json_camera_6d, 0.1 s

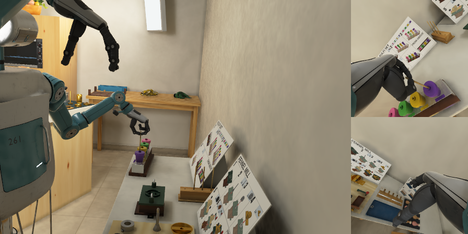R -189 -120 723, -7 97 21, 96 12 -23, 96, tips 15 -12 123, 21 106 124, 4 106 125. L -173 94 1664, 4 96 29, -100 4 1, 0, tips 18 -37 106, 20 -52 108, 6 -44 67. Base. Camera 662, 7 -97 -21
{"right": {"position": [-0.189, -0.120, 0.723], "rotation": [0.253, -0.190, 0.949, 0.965, 0.123, -0.232], "gripper": 0.096, "thumb": [0.015, -0.012, 0.123], "index": [0.021, 0.106, 0.124], "middle": [0.004, 0.106, 0.125]}, "left": {"position": [-0.173, 0.094, 1.664], "rotation": [0.005, 0.294, -0.956, -0.999, 0.037, 0.006], "gripper": 0.000, "thumb": [0.018, -0.037, 0.106], "index": [0.020, -0.052, 0.108], "middle": [0.006, -0.044, 0.067]}, "base": [0.000, 0.000, 0.000]}

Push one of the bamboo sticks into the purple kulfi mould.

{"right": {"position": [-0.189, -0.120, 0.723], "rotation": [0.253, -0.190, 0.949, 0.965, 0.123, -0.232], "gripper": 0.096, "thumb": [0.015, -0.012, 0.123], "index": [0.021, 0.106, 0.124], "middle": [0.004, 0.106, 0.125]}, "left": {"position": [-0.175, 0.125, 1.671], "rotation": [0.005, 0.296, -0.955, -0.999, 0.038, 0.006], "gripper": 0.000, "thumb": [0.018, -0.039, 0.105], "index": [0.020, -0.050, 0.106], "middle": [0.006, -0.044, 0.067]}, "base": [0.000, 0.000, 0.000]}
